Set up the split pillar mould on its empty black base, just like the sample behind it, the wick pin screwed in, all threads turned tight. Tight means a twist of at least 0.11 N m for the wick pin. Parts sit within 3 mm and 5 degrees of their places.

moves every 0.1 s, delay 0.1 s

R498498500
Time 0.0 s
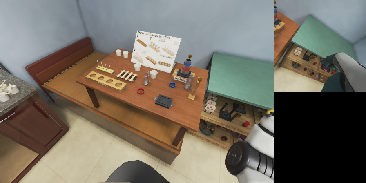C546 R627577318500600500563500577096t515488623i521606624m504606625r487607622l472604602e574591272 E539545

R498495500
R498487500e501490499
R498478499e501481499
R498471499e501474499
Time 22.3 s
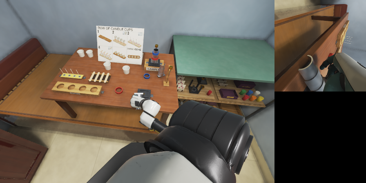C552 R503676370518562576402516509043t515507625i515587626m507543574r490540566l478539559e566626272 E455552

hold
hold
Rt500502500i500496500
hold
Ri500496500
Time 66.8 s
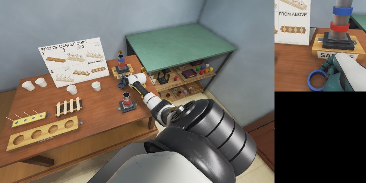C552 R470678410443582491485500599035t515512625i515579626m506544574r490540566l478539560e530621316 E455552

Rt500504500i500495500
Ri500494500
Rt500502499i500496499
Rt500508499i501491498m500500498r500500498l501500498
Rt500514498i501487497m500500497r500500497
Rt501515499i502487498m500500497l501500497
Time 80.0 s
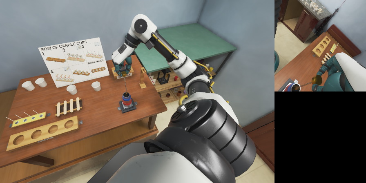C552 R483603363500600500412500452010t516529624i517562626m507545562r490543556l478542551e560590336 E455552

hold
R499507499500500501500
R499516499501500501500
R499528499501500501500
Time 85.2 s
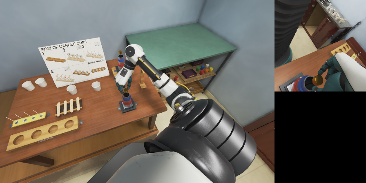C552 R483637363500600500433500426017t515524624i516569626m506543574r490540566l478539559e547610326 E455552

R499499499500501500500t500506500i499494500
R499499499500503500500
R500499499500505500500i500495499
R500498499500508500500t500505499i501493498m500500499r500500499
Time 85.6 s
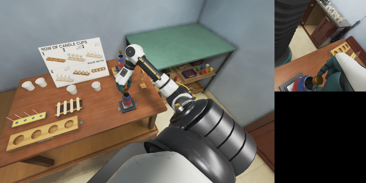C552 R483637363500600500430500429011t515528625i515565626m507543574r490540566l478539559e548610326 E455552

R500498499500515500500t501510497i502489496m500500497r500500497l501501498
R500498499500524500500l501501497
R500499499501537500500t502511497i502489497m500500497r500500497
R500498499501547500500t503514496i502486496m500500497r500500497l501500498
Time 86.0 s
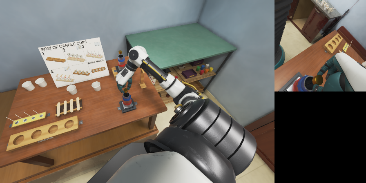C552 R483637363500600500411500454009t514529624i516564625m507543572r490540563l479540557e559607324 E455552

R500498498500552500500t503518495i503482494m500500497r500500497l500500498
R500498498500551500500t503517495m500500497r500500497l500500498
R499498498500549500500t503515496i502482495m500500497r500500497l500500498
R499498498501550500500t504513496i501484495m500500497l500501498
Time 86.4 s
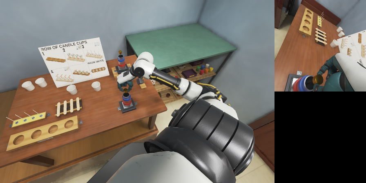C552 R483637363501600499402501521009t514530624i516564626m507544568r490540560l479540554e573603318 E455552

R499498498501550500500t504511497i501486496m500500497r500501497l500501498
R499498499501549500500t503509498i501489497m500500497l500501498
R499498499501546500500t502507499i501491498
R499498499501545499500t502506499i501493498m500501498r500502499l500501499
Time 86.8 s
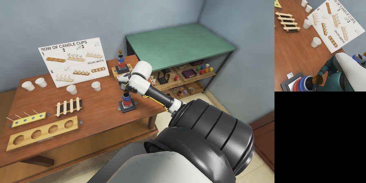C552 R483637363499600500435500576010t515529624i515564626m507544564r490541557l478541552e556624301 E455552

R499498499500546499500t502505499i501494499m500501500r499502500l500500501
R499499499500548499500t502504499i501495499m500500502r500501502
R499499498500552499500t502503499i501496499m500500504r500500503l501499503
R499499498499556498500i500497499m500500504r500499503l501499503
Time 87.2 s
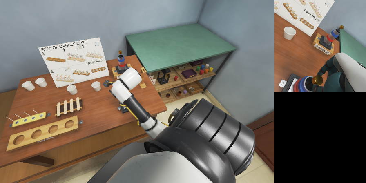C552 R484637364499600500495500600011t515528625i516564626m507544565r490542558l478541553e524634286 E455552

R499499498499558498500t501502499m499500504r500499503l501499503
R499498499500555499500t501503500i500496499r500499503
R499498499501537499500t501507499i501492498r500500501
R499498498500517499500t501511498i501489497m500500498r500501498l500501498
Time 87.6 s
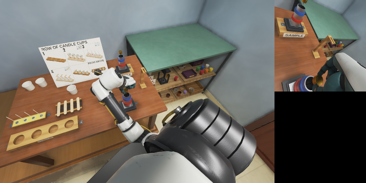C552 R484637364499600501560500580011t515528625i515564626m506544569r490541562l479540556e506631286 E455552

Rt502510497m500500497r500500497
Rt502508498i501491498r500500497
Rt502506498i501492498m500501497r500501498l500501498
R499498499500498500500t501503499i501496499m500500499r500501500l500500499
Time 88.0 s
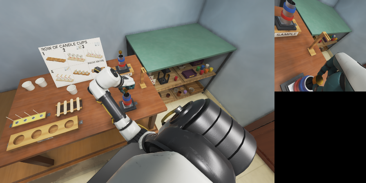C552 R484637363500600500562500578010t515529624i515564626m506544566r490541559l479541553e504630286 E455552

R499498499500496500500t499500500i500499500m500500501r500500501l500500501
R500499499500485500500t500498500i500502500
R500499499500467500500t500496500i500504500
R500499498500451500500t500495500i500504499m500500501
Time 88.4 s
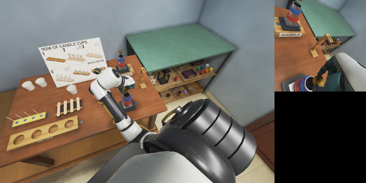C552 R484637364500600500544500590013t515527624i515566626m506544567r490541560l478541554e509632285 E455552

R500498499500445500500t500497500i500504499
R500498499500446500500t500499500i500502500m500500502r500500502l501499502
R500498499501449501500m500501503l501498503
R499498499500451501500m500501504l500499504
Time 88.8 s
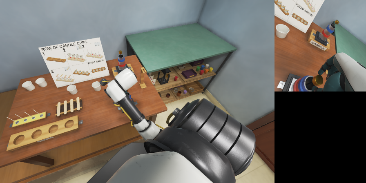C552 R484637364501600500473500596018t515524624i515570626m506544569r490541561l479540556e532633289 E455552

R499498498500454501500r500500502l500499503
R499498498500455500500m500500502
R499499498499454500500m500500502r500500502l500500502
R498498498499453501500r500500502
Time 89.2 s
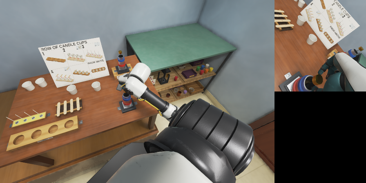C552 R483637363501600501421500562018t515524624i515570626m506544572r490541563l479539559e563618306 E455552

R498498499498452501500
R498499500499452501500m500499501
R498498501499451501500r500499501
R499498500499450501500m500499501
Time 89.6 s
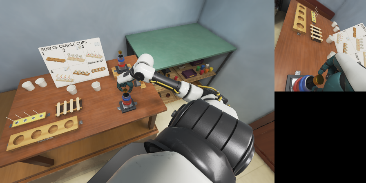C552 R483637363501600500400501500018t515524624i515570626m506544573r490541565l478539560e571602320 E455552

R499498500499448501500m500500501
R499498500500446500500r500500501
R498498500500449500500
R498498499499466500500
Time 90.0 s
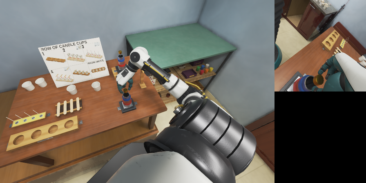C552 R483637363499600501424500435018t515524624i515570626m506544574r490540566l478539560e552609325 E455552

hold
R501498499
hold
hold
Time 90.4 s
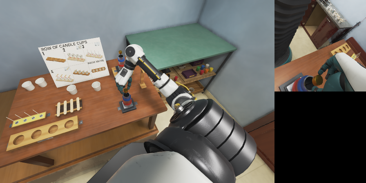C552 R483637363500600500432499426018t515524624i515570626m506544574r490541566l478539560e547610326 E455552

hold
R499499499500501500500t500505500i500494500
R499499499501503500500
R500499499501505499500i500494500
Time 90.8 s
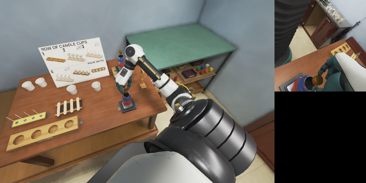C552 R483637363500600500431500427013t515527624i515566626m506544574r490541566l478539560e547610326 E455552

R500498499500508499500i500496499
R500498499500515500500t501510497i502488496m500500498r500500498l501500498
R500499499500524500500t502518494i503481493m500500497r500500497
R500499499500537500500m500500497l501500497
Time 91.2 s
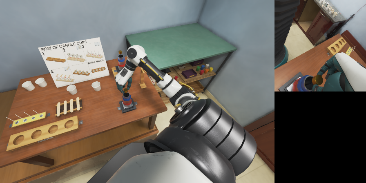C552 R483637363501600500418500442010t514529624i516563625m506544572r490541565l479539559e554608325 E455552

R500498499500548500500t503519494i503480493m500500497r500500497l501500497
R501498498501552500500t503521493i503479492m500500497r500500497
R500498498501550501500m500500497l500500498
R499498498501549501500t504519494i503479492m500500497r499500497l500500498
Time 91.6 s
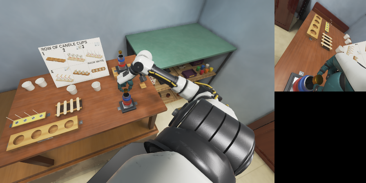C552 R483637363501600500400501505009t513530624i516563625m507544569r491540561l479539556e572602320 E455552

R499498499500550500500t505518494i503480493m500500497l500500498
R499498499500550500500t504516495i502483494m500500497r500500497l500501498
R499498499501549500500t504515496i502484495m500500497r500501497l500501498
R499498499501546500500t503514496i502485495m500500497l500501498
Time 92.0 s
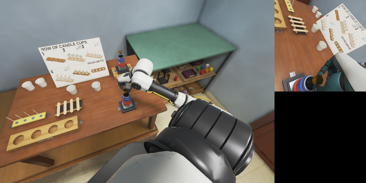C552 R483637363499600499424500565009t515529624i515563625m507544565r490540558l479540553e563618306 E455552

R499498499501546499500t503513496i502486495m500501498
R499498499500546499500i502486496r500501499l500501499
R499498498500548499500t502513497i502487496m500501499
R499498499500552499500t502515496i502486495r500501499l500501499
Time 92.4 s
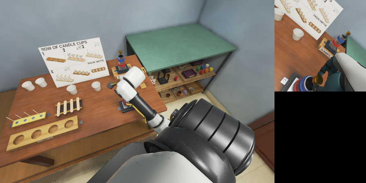C552 R484637364499600500477500597010t515529624i515563625m507545563r490542557l478541551e532633289 E455552

R499498498500556499500t503515496i503485495r499501499
R498498498499558498500
R498498499500555498500i502485495r500501500
R498497499500537499500r500501500
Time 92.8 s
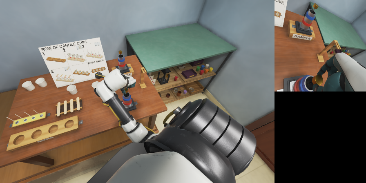C552 R484637364499600500550501587010t514529624i516563625m507545563r490542556l478542551e507631285 E455552

hold
hold
hold
R499498499500498499500t502508498i501492498
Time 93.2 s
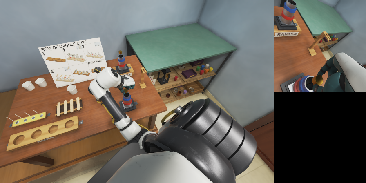C552 R484637363500600500562500579010t515529624i515563625m507545562r490543556l478542551e505630286 E455552

R499498499500493499500t499500500i500499500
R499498498500476500500t500498500i500502500
R499499499500458501500t500496500i500504500
R500499499500448500500
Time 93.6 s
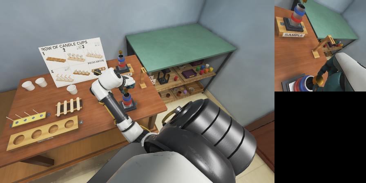C552 R484637364500600499536501593014t514527624i515566625m507545562r490543556l478542551e511632284 E455552

R501498499501446500500
R500498498500447500500i500501500m500499505r500499502l500499501
R500498499500449500500i500501500m500499506r500498506l501498505
R499499499500452501500i500501500m500500506r500499504l500498504
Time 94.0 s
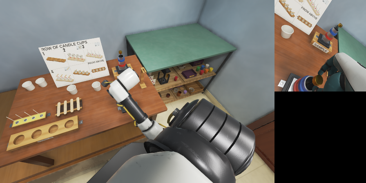C552 R484637364501600500465500594017t514525624i515568625m507544566r490542558l478541552e536632291 E455552

R499499498500455501500t501500500m500500503r500497504l501498504
R499499497499456501500m500500502r500498504l501499505
R499498498499454500500m499500502l501500504
R499499499499453500500
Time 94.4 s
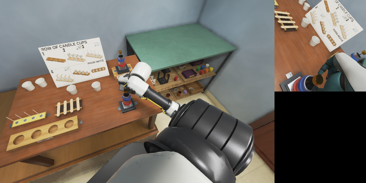C552 R483637363501600501417500555017t515525624i515569625m507544570r490539564l479539558e566615309 E455552

R498499500499452501500m500500502r500501502l500500501
R498499500499451501500m500500502
R498498501499450501500m500500502
R499498501499448500500m500500502
